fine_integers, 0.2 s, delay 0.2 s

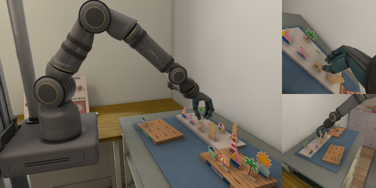R 575 -15 79, 7 0 -100, 99 7 7, 14, tips 13 27 105, 17 53 105, 4 53 106. Base. Camera 198 -697 396, 19 94 -28, 98 -21 -4
57491,-1483,7919,21032,22587,728,1378,1254,2652,10467,1748,5276,10542,367,5305,10582,0,0,0

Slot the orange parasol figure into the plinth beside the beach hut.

57459,-1399,6461,21040,22587,732,993,1254,3052,10467,1748,4976,10542,368,4905,10582,-9,1,1
